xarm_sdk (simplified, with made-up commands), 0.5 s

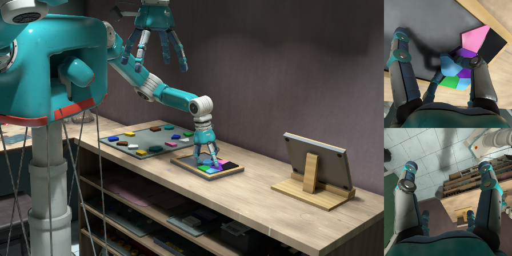R 522 -294 504, 0 0 -100, 0 100 0, 126, tips 0 -73 123, 72 0 123, 0 72 123, -72 0 123. L 436 383 37, 16 4 -99, 70 70 14, 31, tips 0 23 124, 83 0 118, 0 -22 124, -86 0 117. Base. Camera 985 -1274 676, -33 90 -28, 93 36 5
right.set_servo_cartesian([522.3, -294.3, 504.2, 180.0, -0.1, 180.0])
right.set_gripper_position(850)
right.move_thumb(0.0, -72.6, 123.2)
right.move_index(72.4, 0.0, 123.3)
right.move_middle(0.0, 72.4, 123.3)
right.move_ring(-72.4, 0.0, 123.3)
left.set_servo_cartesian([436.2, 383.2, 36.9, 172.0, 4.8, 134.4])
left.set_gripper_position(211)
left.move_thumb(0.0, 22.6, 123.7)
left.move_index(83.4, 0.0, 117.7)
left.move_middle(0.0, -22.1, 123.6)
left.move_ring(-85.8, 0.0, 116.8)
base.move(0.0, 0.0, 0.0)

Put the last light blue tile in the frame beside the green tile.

right.set_servo_cartesian([522.6, -294.5, 504.1, 180.0, -0.1, 180.0])
left.set_servo_cartesian([442.6, 380.1, 36.2, 171.9, 4.8, 134.4])
left.set_gripper_position(110)
left.move_thumb(0.0, 16.2, 121.5)
left.move_index(83.0, 0.0, 117.9)
left.move_middle(0.0, -12.3, 120.7)
left.move_ring(-86.5, 0.0, 116.4)
base.move(0.0, 0.1, 0.0)
